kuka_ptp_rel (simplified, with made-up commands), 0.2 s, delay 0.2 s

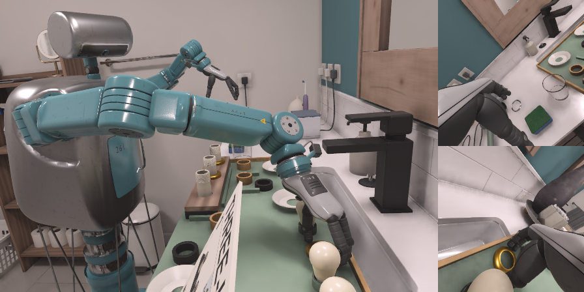R joints 110 30 -123 60 73 -73 99, 671 -373 30, 0 -1 -100, 46 -89 1, 62, tips 15 7 124, 24 85 126, 6 84 125. L joints 124 81 -82 129 -95 87 -132, 428 333 227, 0 0 -100, -100 0 0, 96, tips 15 12 123, 21 -106 124, 4 -106 125. Torso joints 252. Base. Camera 567 -836 368, -14 95 -28, 99 11 -9

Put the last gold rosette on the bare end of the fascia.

R: GRIP(50.6)
R: SET_index({index_x 0.0, index_y -3.0, index_z 0.0})
R: SET_middle({middle_x 0.0, middle_y -2.4, middle_z 0.0})
